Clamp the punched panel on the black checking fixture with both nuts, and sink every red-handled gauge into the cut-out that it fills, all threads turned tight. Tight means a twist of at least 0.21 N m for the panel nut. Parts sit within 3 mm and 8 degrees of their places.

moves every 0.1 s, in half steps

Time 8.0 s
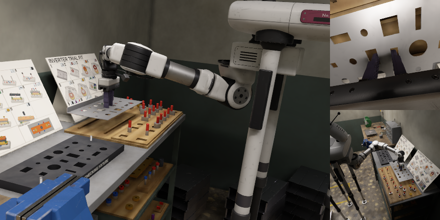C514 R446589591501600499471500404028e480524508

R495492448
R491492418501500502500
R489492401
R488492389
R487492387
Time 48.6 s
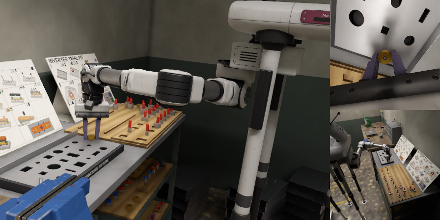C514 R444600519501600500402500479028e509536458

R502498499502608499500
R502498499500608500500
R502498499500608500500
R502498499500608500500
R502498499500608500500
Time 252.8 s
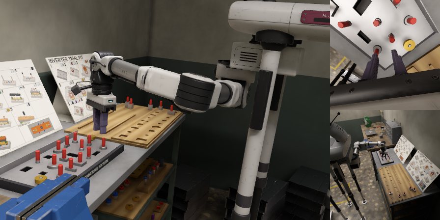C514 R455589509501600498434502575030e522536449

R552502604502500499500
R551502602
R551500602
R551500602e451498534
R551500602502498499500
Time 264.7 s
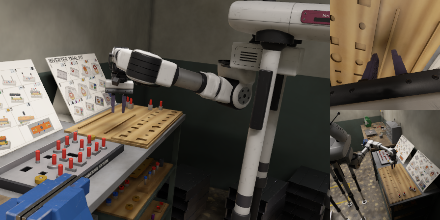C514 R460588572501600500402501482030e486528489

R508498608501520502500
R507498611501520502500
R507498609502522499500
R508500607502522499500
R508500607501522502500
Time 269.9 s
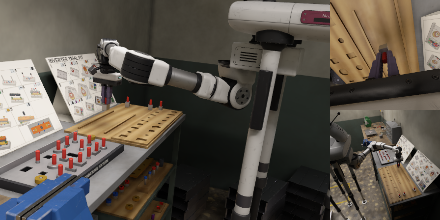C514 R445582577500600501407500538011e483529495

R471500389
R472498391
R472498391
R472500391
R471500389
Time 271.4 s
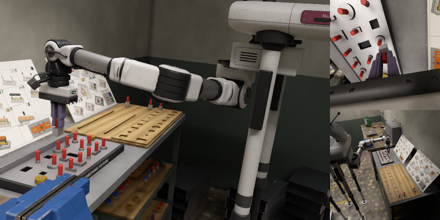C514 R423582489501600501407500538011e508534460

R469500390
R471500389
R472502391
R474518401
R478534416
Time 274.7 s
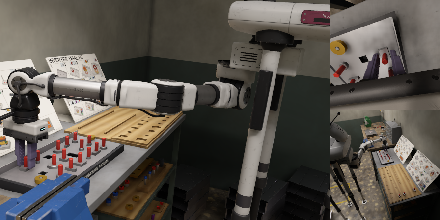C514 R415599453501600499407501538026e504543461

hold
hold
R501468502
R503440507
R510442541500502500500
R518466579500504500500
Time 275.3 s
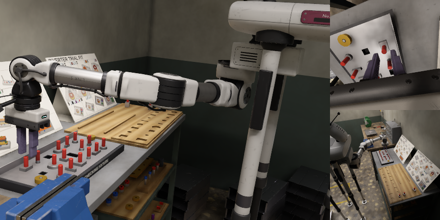C514 R416590457500600499408501538026e505538461

R521486603500506500500
R524494609500506500504
R524500611500508500500
R524500611502508499500
R524500611502506499500
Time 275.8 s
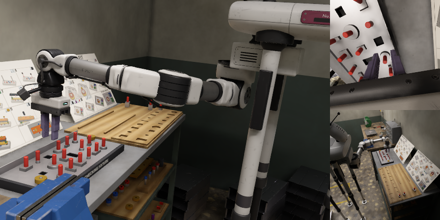C514 R422588485500600499410500544026e508536459

R524500609502506499500
R524502609502506499500e481504516
R524502611502506499500e478506520
R526500610500508500500
R526500608500508500500
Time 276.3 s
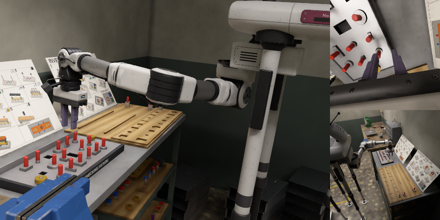C514 R428589514500600499413500549030e502536464

R524500609502506499500
R524500609502506499500
R524500609500506500500
R526500608500506500500
R526500608502508499500
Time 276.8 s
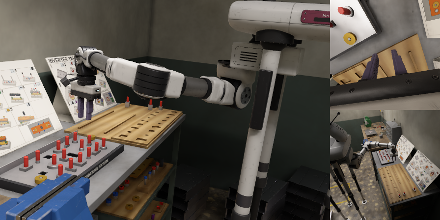C514 R434589543500600499416500554030e493535475

R524500609502508499500
R524500609500506500500
R524500609500506500500
R524500609500506500500
R524500609502508499500
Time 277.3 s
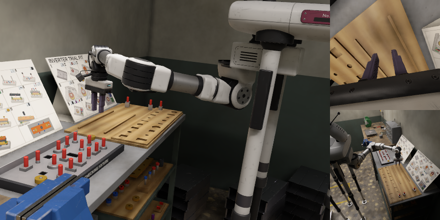C514 R440589572500600499419500559030e483534493

R524500609502508499500
R523500607500506500500
R525500606500506500500
R526500608500506500500
R524500609503506501500
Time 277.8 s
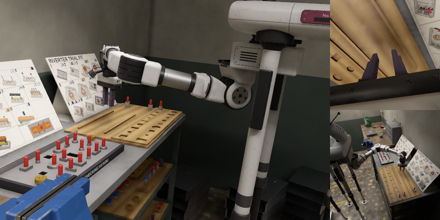C514 R446589600500600499423501564030e477534516

R524500609503508501500
R524500609500508500500
R524500609500506500500
R524500609501506502500
R526500608503506501500
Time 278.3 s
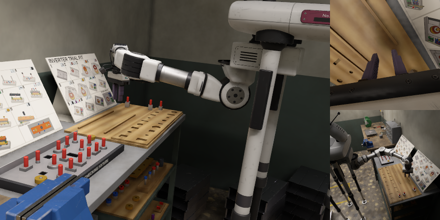C514 R452589629500600499427501568030e477534544

R526500608502508499500
R524500609500508500500
R523500607501506502500
R523500603501506502500
R517500581
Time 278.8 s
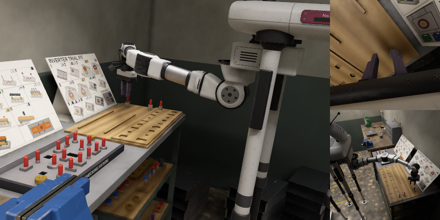C514 R458589658500600499431501573030e488536573

R512500558503504501500
R505500528
hold
R498500501
hold
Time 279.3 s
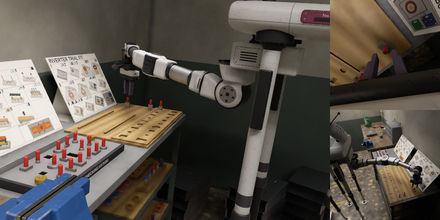C514 R460589666500600500433500574030e493536582

R500500500
hold
R500504500
R498522501
R498542501497500499500
R499546498
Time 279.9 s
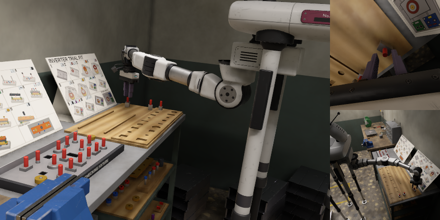C514 R459593666500600500433500574030e493539582

R500538500500500500500
R500522500
hold
hold
R500498500500500500470
hold
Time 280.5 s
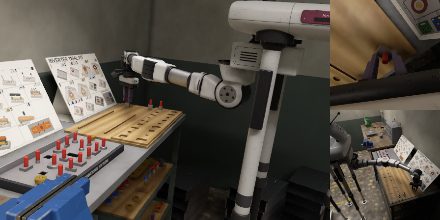C514 R459598665500600500433500574030e493541582

hold
hold
hold
hold
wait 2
R500468500
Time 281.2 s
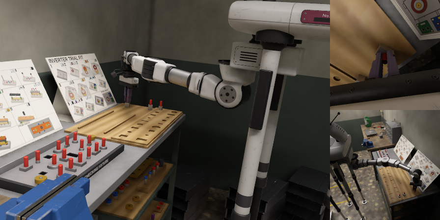C514 R459598666500600500433500574011e493541582

R500438496
R497420475500496500500
R494426451500490500500
R488450421500484500500
R487480397500478500500
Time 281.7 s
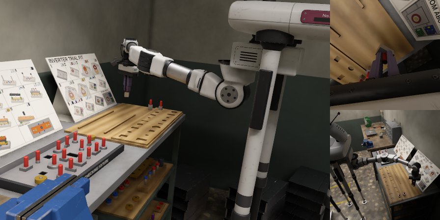C514 R458582656500600500428500569011e487532571

R487496385499476498500e446498375
R487500385499476498500
R486500387499476498500
R486498387497476499500
R487498385497476499500
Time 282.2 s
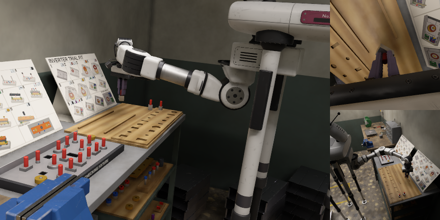C514 R455582626500600500415500552011e477531540

R487500385499478498500
R485502386500478500500
R486500387500476500500
R486498387499476498500
R486498387499476498500
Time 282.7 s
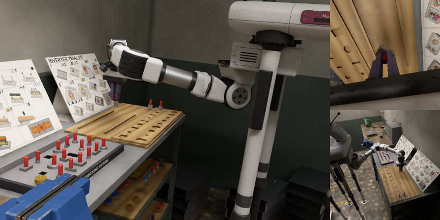C514 R452581597500600500406500533011e478530511

R486500387499476498500
R487500387498478501500
R487500387498478501500
R486498387500476500500
R486498387499476498500
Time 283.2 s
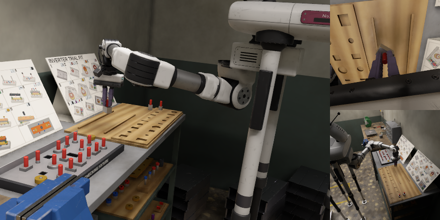C514 R448582567500600500401500512011e487529486

R486500387499478498500
R486500387500478500500
R486498389498476501500
R486498389498476501500
R484498388500476500500
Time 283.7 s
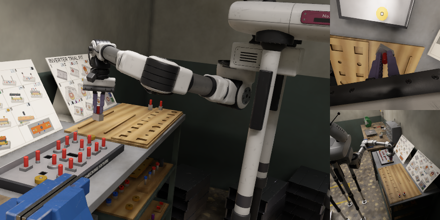C514 R445582537500600499400500491011e501530467

R484498388500478500500
R486498389500478500500
R486500389498476501500
R486500387498476501500
R486498387499478498500
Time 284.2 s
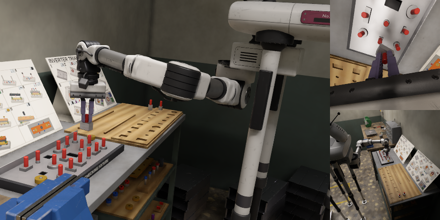C514 R441582507500600499405500470011e514531455

R486502389500478500500
R488516399500480500500
R490532414498482501500
R493544449e514532486
R497546482500496500500e505532491
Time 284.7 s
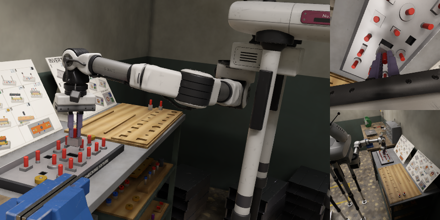C514 R439588483501600499411500455011e522535450

R500528500
R501508502
hold
hold
hold
R498500501
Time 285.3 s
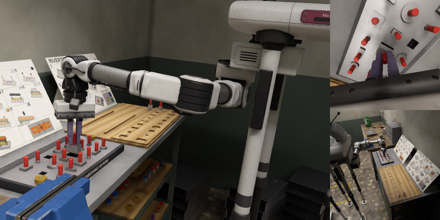C514 R439592483501600499411500455011e522537449

R496502501500502500500
R498506501
R500510500
R500510500
R500510500
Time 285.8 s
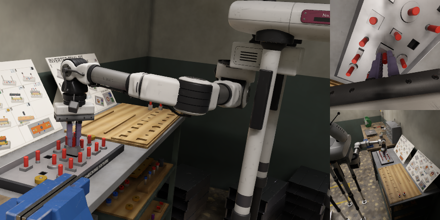C514 R439594483501600499411501455011e521538450

R500510500
R500510500
R500510500
R500510500
R500510500
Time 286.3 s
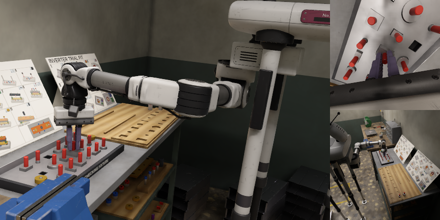C514 R438597483501600499411500455011e521540449

R500510500
R500512500
R500510500
hold
hold
R500500500
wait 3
R500498500
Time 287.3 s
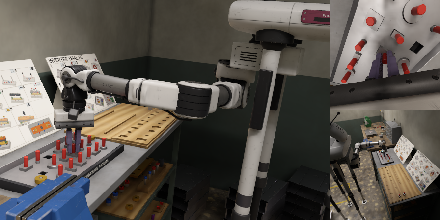C514 R438599483501600499411500455011e521541449

hold
hold
hold
R500500500500500500515
hold
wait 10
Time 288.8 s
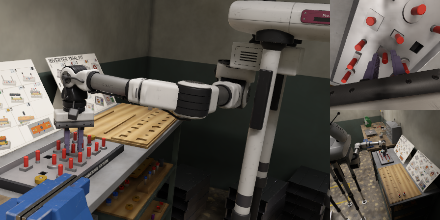C514 R438599483501600499411501455026e521541449

R500470500
R504444509
R515448544501508502500
R525470580500518500500
R532486602500522500500
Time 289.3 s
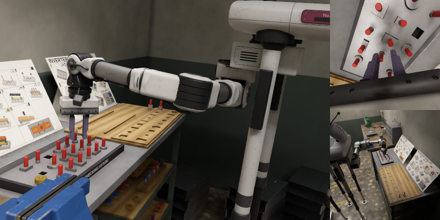C514 R441589492500600499408500461026e520536450

R532496608500522500504
R534500609500524500500
R533500610500524500500
R532500608502522499500
R532500608502522499500
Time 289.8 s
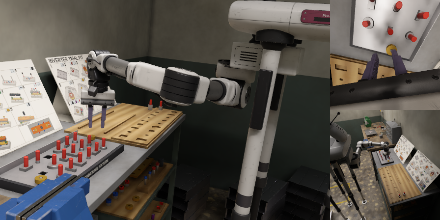C514 R449589521500600499402500481030e512534456

R534500607500522500500
R534500609500524500500
R534502607502524499500e447504551
R532502608502522499500e444508559
R532500608500522500500
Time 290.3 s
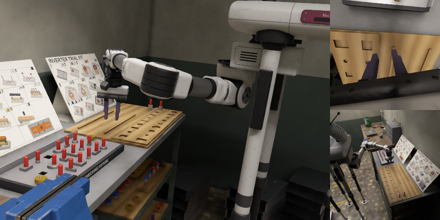C514 R457589547500600499400500500030e498534469

R534500609500522500500
R534500607502522499500
R534500607502524499500
R532500608500524500500
R533500610500522500500
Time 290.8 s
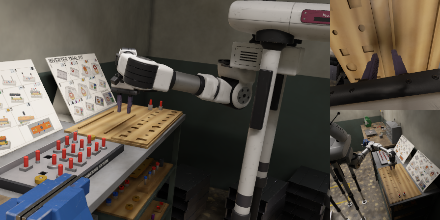C514 R466589578500600499403500523030e484532491

R532500608502522499500
R534500607502522499500
R534500607500522500500
R532500608500524500500
R532500608503524501500
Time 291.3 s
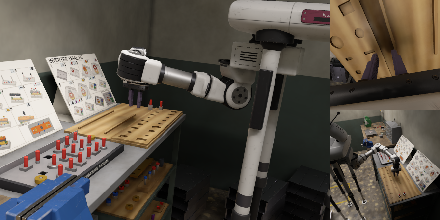C514 R475589607500600499409501543030e477532518

R532500608503522501500
R534500607500522500500
R534500609500524500500
R533500610502524499500
R532500608503522501500
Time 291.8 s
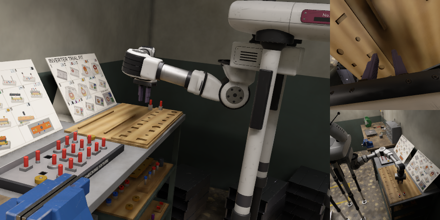C514 R483589636500600499421501561030e478533547

R531500606503522501500
R532500602500522500500
R525502580500516500500
R516502558503512501500
R507500529503506501500
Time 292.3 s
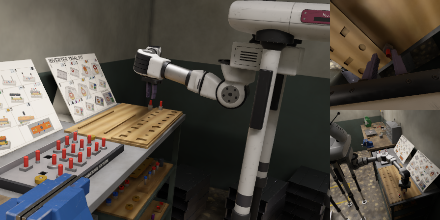C514 R490589659500600499432500573030e486534570

hold
hold
hold
R499520503
R499540503
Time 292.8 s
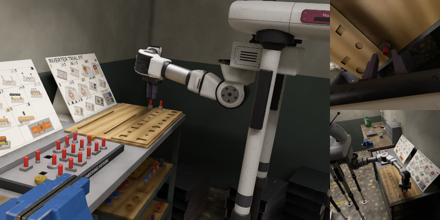C514 R490590661500600500432500574030e486535571

R499546503
R498536501
R500520500
hold
hold
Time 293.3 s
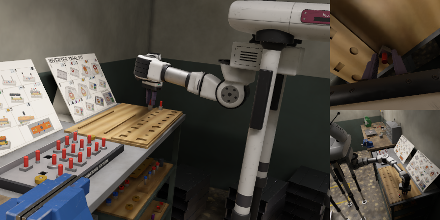C514 R490598661500600500432500574030e486539571

R500500500502500499470
hold
R500500500500500500500
hold
hold
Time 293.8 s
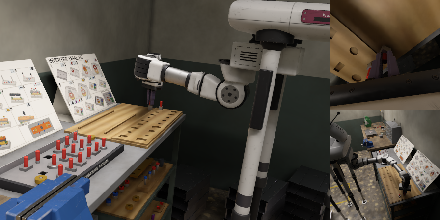C514 R490598661500600500432500574011e486539571

hold
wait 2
R500468500
R499438496
R490420476500502500500
R482428449e482472453
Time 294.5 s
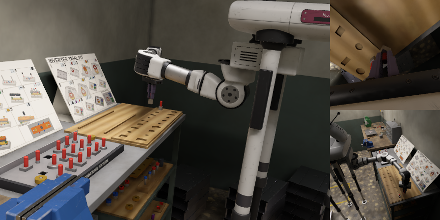C514 R489588659500600500433500574011e486533569

R469454422500504500500
R462482403500506500500
R459498396498506501500
R460500393497506499500
R460500393
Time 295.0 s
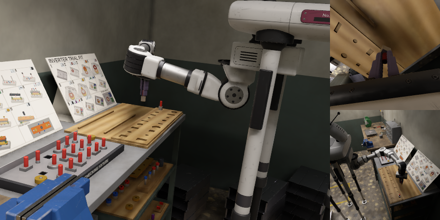C514 R480582635499600500436499577011e478531545

R459500391499504498500
R459500391500506500500
R458500394500506500500
R458500394498506501500
R458500394497506499500
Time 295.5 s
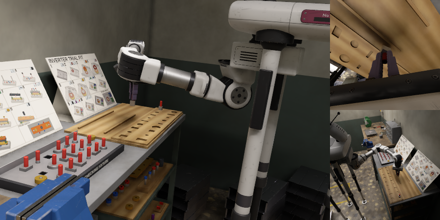C514 R470582606500600500440500580011e477532517

R460500393
R460500393500504500500
R460500393500506500500
R458500394498506501500
R459498396498506501500
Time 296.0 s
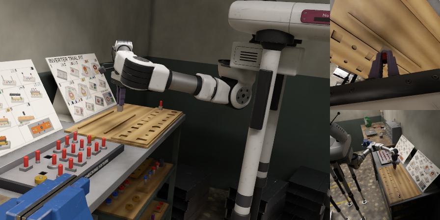C514 R460582581500600500444500583011e483534492

R459498396498506501500
R460498393
R460500393500504500500
R460500393500506500500
R458500394497506499500
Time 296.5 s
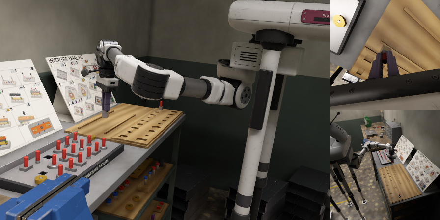C514 R449582550500600500448500586011e494536473

R458498394498506501500
R459498396
R460498393500504500500
R461500395499506498500
R459500396498506501500
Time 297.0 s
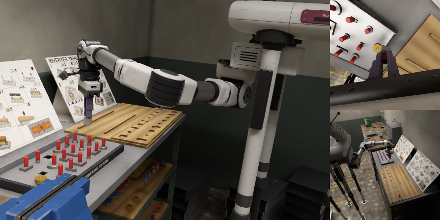C514 R439582521501600500453500588011e504538462

R458500394498506501500
R458498394
R459500396500504500500
R458500394499506503500
R461502395499506503500
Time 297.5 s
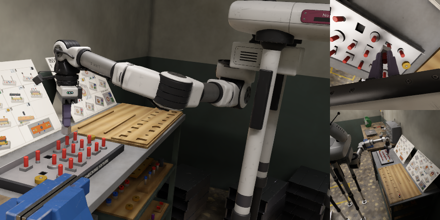C514 R428582493501600500457501590011e509538458

R462514403498504501500
R468532418498504501500
R479546452e496530500
R493546483e501528497
R498530501e501518497
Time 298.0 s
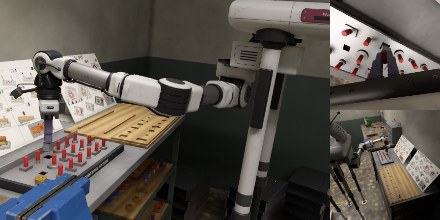C514 R422590476500600499460501592011e509543458

R501510502500500500500
hold
hold
hold
hold
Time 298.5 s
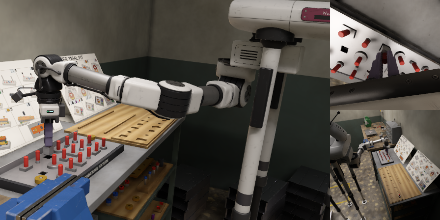C514 R422592476500600499460501592011e509544457

hold
hold
R500500500500502500500
R501500497500504500500
R501504497500504500500
R501508497
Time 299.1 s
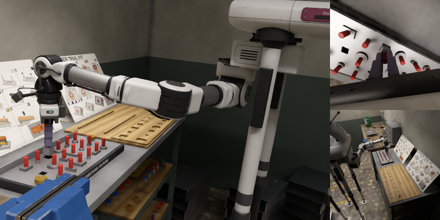C514 R422592476500600499462501592011e509544457

R500510500
R500510500
R500512500
R500512500
R500512500
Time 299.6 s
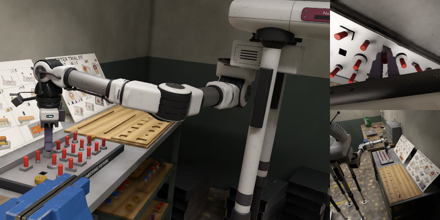C514 R422595476500600499462501592011e509545457

R500512500
R500512500
R500510500
R500510500
R500510500
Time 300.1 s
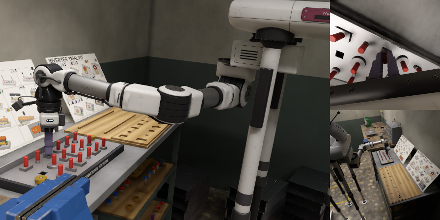C514 R422599476500600499462501592011e509547457

R500506500
hold
hold
R500500500
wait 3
R500500500500500500515
hold
hold
